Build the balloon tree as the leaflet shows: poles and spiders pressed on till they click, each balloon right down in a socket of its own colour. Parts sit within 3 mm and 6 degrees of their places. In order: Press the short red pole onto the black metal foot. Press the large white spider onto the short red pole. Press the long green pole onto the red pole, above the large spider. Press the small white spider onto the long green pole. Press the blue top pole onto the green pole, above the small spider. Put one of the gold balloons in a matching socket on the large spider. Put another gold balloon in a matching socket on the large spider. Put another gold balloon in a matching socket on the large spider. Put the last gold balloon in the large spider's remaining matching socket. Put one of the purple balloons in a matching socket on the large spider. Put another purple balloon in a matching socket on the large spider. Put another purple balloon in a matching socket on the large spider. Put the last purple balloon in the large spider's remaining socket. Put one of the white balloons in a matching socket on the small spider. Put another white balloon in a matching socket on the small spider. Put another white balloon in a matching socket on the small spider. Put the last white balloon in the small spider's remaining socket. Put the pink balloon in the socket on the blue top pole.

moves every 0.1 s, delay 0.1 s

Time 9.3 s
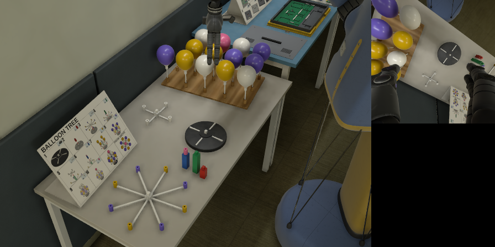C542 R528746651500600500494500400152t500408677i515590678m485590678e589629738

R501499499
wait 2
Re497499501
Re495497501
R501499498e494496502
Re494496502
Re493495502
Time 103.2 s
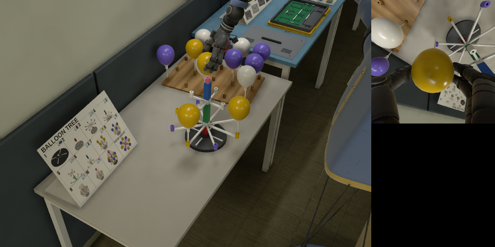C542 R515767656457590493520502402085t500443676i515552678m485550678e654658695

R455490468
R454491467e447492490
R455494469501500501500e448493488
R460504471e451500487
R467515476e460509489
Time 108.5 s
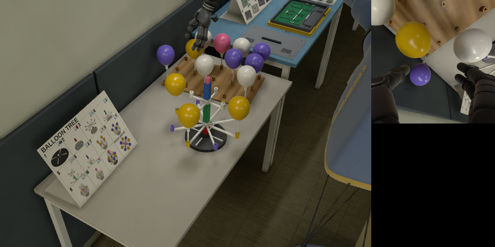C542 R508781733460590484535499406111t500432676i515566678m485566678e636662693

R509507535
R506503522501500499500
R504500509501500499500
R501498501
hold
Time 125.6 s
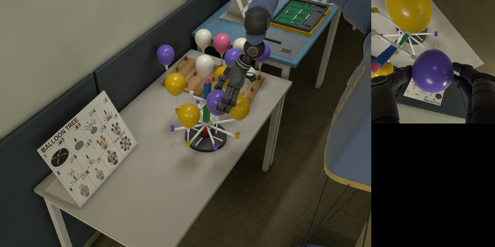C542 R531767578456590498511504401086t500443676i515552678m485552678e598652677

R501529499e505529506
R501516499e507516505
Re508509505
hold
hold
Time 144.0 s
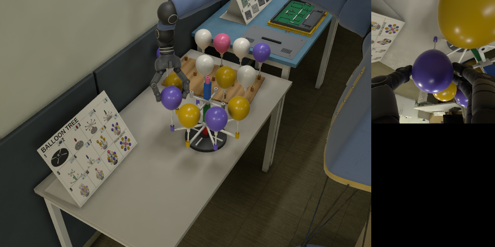C542 R483777609509590457596503528085t500444677i515552678m485552678e579658665

R501508499
R501510499
R501508499
R501505499
R501502499
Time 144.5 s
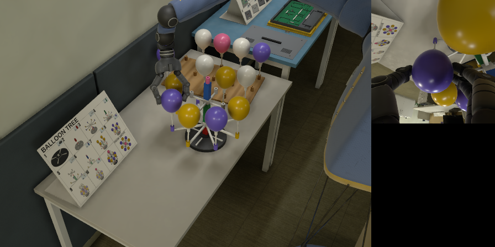C542 R483782609509590457596503528085t500443677i515552678m485552678e578660665

R501501499
hold
hold
hold
R501500498t500508500i500494500m500494500
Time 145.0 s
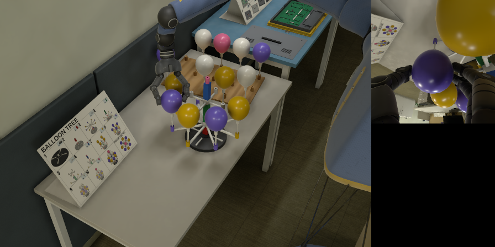C542 R483782609509590457596503528085t500443676i515551678m485551678e578661665

R501499498t500501500i500499500m500499500
Rt500499500i500501500m500501500
R501496499t500498500i500502500m500502500
R501484499t500497500i500504500m500504500
R501469499t500494500i500508500m500508500
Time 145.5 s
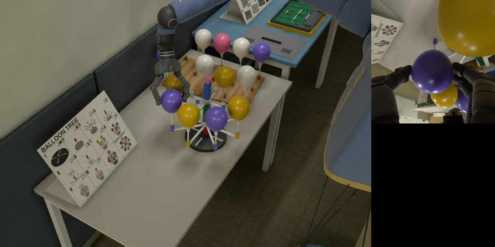C542 R483780609509590457596503528091t500441676i515554678m485554678e578659665

R501456503t500489500i500513500m500513500
R500451508500501500500t500493500
R498458519500507499500i500506500m500506500
R499471530500514499500
R499487538500518499500
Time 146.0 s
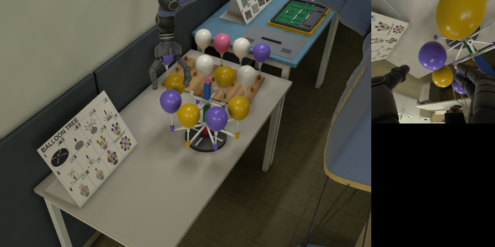C542 R482760615506590457598503521111t500432677i515566678m485566678e586650669

R498497541500519499500
R497505540500519500500e519511514
R497508540500519500500
R498508540500519500500
R498508539501518500500
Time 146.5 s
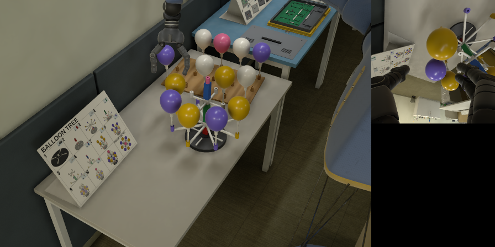C542 R480761637492590456599502486112t500432676i515566678m485566678e597655678

R498508540501519500500
R498509540501519500500
R498509540500519500500
R498508540500519500500
R498508540501519500500
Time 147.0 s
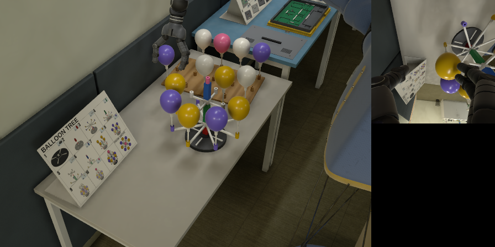C542 R478767662478590462587501450112t500432676i515566678m485566678e606662683

R498508539501519500500
R497508539501519500500
R497508539501519500500e505511504
R498509539501518500500e503510502
R498508540500519501500e503511501
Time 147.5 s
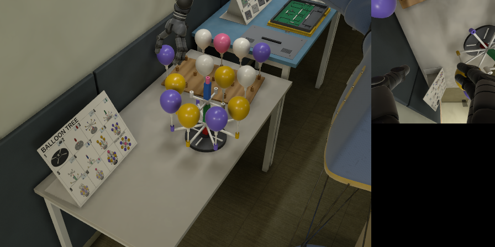C542 R477772682468590472567500426112t500432676i515566678m485566678e611667685

R497508540500519501500e501512502
R497509539501519500500
R497510538501519500500
R496506539501519500500
R498508539501519500500
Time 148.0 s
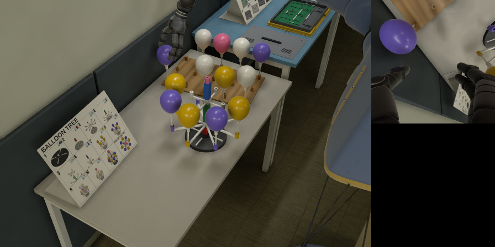C542 R474777704460590484538500407112t500432676i515566678m485566678e612672686

R497508538501518500500
R497508536501517500500
R497507532500516500500
R498504524501513500500
R499502515501508500500
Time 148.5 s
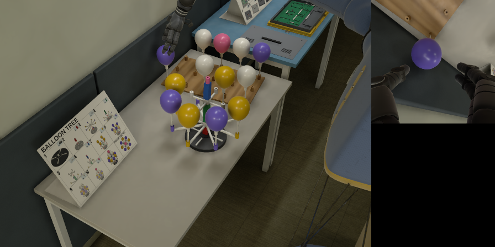C542 R472782725458591497506499400112t500432676i515566678m485566678e608677683

R500500506501504500500
hold
hold
hold
R501499498
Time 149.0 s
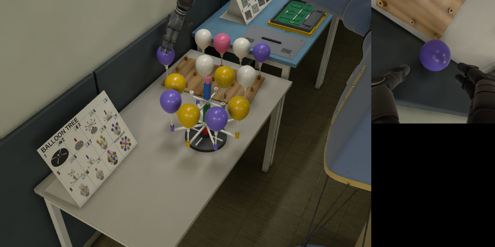C542 R472783727458591499502500400112t500432676i515566678m485566678e607678683

R501504497t500509500i500495500m500495500
R501512496
R501520496i500495500m500495500
R500525497t500501500i500495500m500495500
R500525497t500499500i500495500m500495500
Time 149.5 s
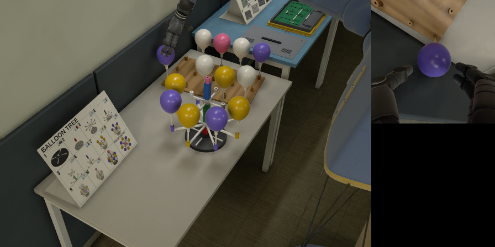C542 R472793727458591499502500400097t500440677i515560678m485560678e606682682

R501520497t500500501i500495500m500495500
R501512498t500502500i500495500m500495500
R501506498t500503500i500495500m500495500
R501501498t500503499i500495500m500495500
Rt500503500i500495500m500495500
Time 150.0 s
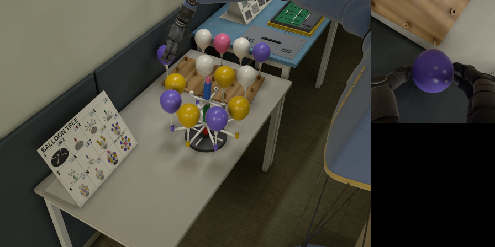C542 R472799726458591499502500400089t500442676i515553678m485553678e605686681

Rt500498500i500499500m500495500
Rt500502500i500498500m500498500
Rt500508500i500495500m500496500
Rt500514500i500491500m500493500
R501496499i500491500m500492500
R501493499t500513499i500489499m500489499
R501488498i500488499
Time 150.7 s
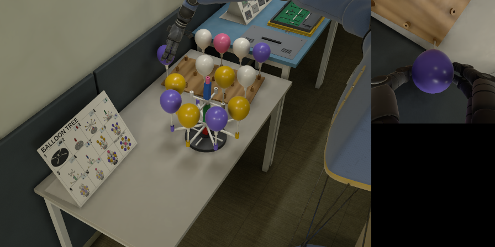C542 R472798726458591499502500400086t500444677i515553678m485552678e605686681

R501480498
R502469496e498485502
R503457492
R508452484500496500500
R514455474500491500500
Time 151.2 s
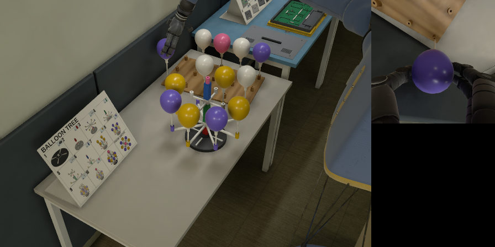C542 R473781723457590498504500400085t500444676i515552678m485551678e611676685

R520463464500487500500
R522470457500486500500
R523476454499486500500
R524480452499486500500
R525481451499485500500e522489506
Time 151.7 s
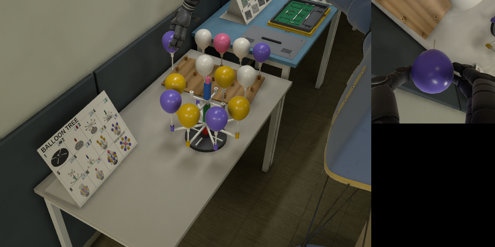C542 R483767705458590491525501403085t500444676i515552678m485551678e628669691

R525482451499485499500
R525481451499486499500
R525483451499486500500
R525481452499485500500
R526482452499485500500
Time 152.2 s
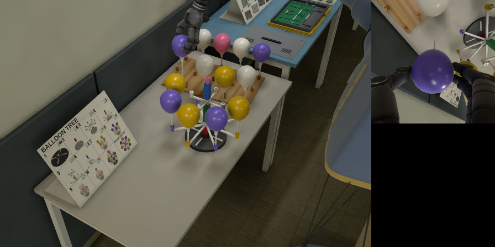C542 R497758679461590481548502412085t500444676i515552678m485551678e640664694

R527481453499486500500
R530481454499486499500e515493502
R532480456499485499500e516491502
R534481458499485500500
R536480460499485500500
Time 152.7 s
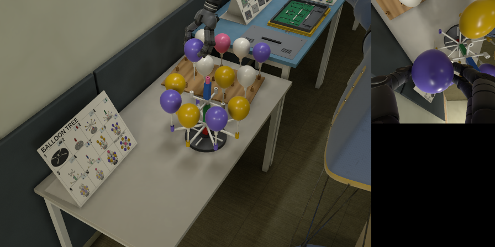C542 R512748656467590472568502427085t500444676i515552678m485551678e650661695

R539481463499486499500
R542481466499486499500
R545482469499485499500e526495502
R547482472499485499500
R548483475499485500500
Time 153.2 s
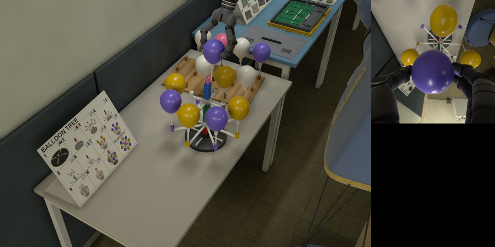C542 R536738637475590463586503449085t500444676i515552678m485551678e664658696

R550489478499486499500
R550498478499486499500
R542514481499485499500
R530533486499485499500e512510501
R517548491499489499500e502512500
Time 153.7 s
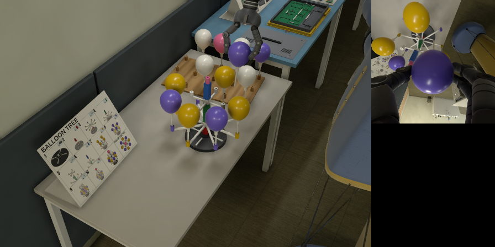C542 R558739628484589458595503469085t500444676i515552678m485551678e676662696

R507553495e499514500
R502553498e497514500
R502549499500500500500e498515501
R502540499e498513500
R501528498e498508500
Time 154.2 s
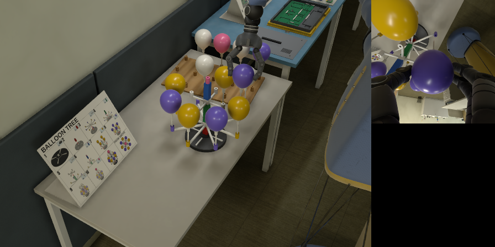C542 R561769627488589456597502477085t500444676i515552678m485551678e674669696

R500515498
R501506499
hold
hold
R500498498
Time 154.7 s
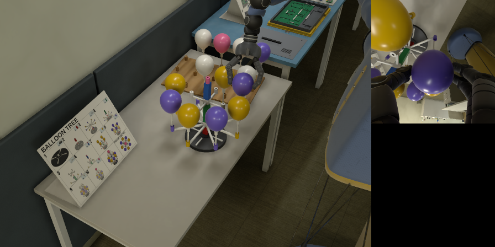C542 R561773627487589457597502476085t500444676i515552678m485551678e673669696

hold
hold
R500499498
hold
hold
R500498499
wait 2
R501500498502500498500
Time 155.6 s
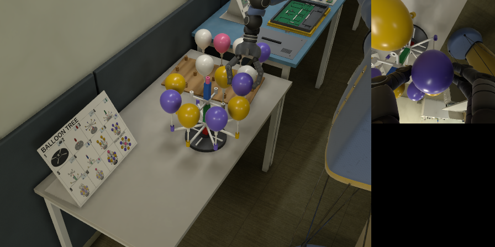C542 R561773627487589457597502476085t500444676i515552678m485551678e673669696

R501501497503500497500
R500501497
R501501498501500499500
hold
hold
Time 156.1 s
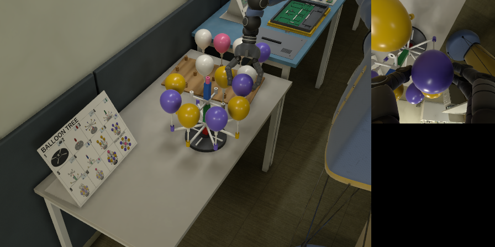C542 R561774626490591459597500476085t500444676i515552678m485551678e670669697

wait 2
R500500499
R500502499
R500503498
R500503497
R501504498
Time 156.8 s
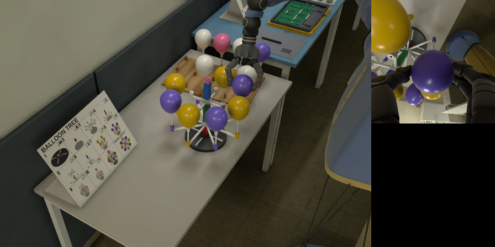C542 R561776626490591459597500476085t500444676i515552678m485551678e669670697

R501505498
hold
hold
hold
hold
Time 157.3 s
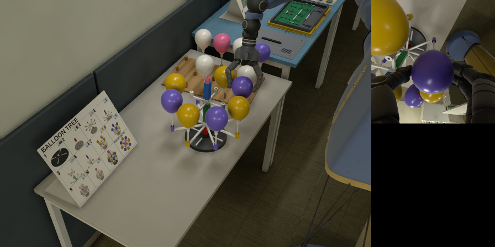C542 R561778626490591459597500476085t500444676i515552678m485551678e669670697

hold
R501499499
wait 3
R501503499
R501507499
R500509499
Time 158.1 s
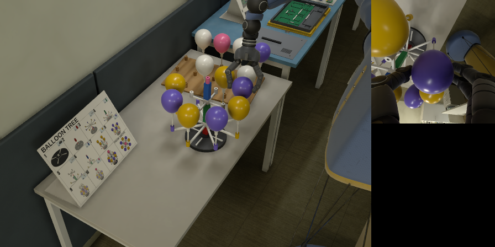C542 R561779626490591459597500476085t500444676i515552678m485551678e669671697

R500507499
R501505499
R501503498
R501502498
hold
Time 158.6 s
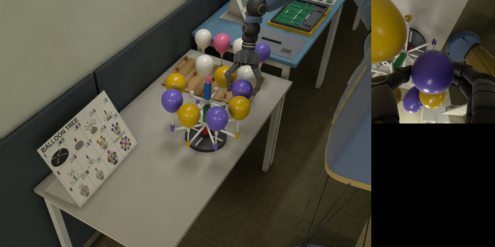C542 R561782626490591459597500476085t500444676i515552678m485551678e668672697

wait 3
R501500498t500510500i500492500m500492500
Rt500504500i500497500m500497500
R501499498t500499500i500501500m500501500
R501497499t500498500i500502500m500502500
R501485499t500497500i500503500m500503500
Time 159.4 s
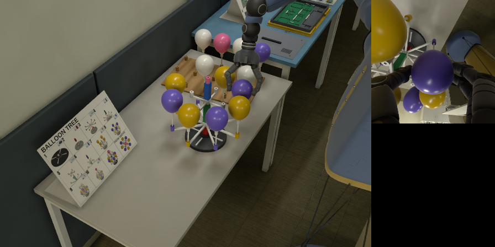C542 R561781627490591459597500476089t500441676i515553678m485553678e668672697

R502471500t500496500i500504500m500504500
R504460508500502500500t500490500i500512500m500512500
R509458519500506500500i500512500m500512500e529488498
R514470533500511500500t500495500
R518487543500515500500
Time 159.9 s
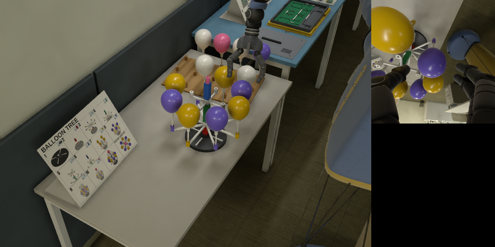C542 R565764637485591461594501465111t500432676i515566678m485565678e680667696

R520502548500518499500i500501500
R519507550500519499500
R518509549500519500500
R519509548500519500500
R520509548501519500500e538508489
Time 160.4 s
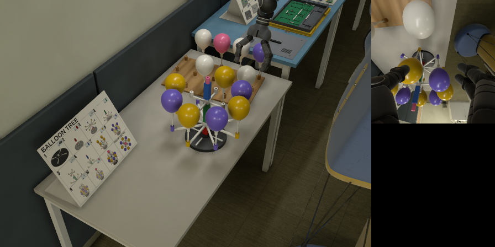C542 R575769664473590467576499435111t500432676i515567678m485566678e703669692

R520509549501519500500e535508489
R519509548501518500500e530505490
R519508548501518500500e526502490
R519510548501519500500e523503491
R519509548501519501500e521504491
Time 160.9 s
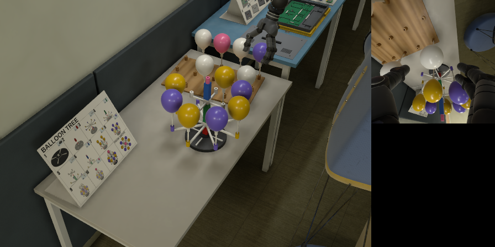C542 R585775691464591478550499414111t500432676i515567678m485566678e719672686

R519508548501519501500e520503492
R518508548501519500500
R519510548501519500500
R518509548501518500500
R518508544501517500500
